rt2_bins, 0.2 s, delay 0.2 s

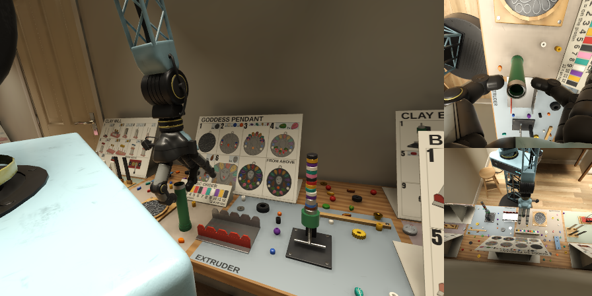R 368 317 883, 0 0 -100, 91 42 0, 46, tips 0 -36 158, 30 125 157, 0 33 160, -30 124 157. Camera 153 -163 1141, 59 77 -26, 78 -62 -8

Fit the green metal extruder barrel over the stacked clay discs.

0 128 128 128 128 128 128 194 128 131 128 128 128 128 128 125 128 128 128 128
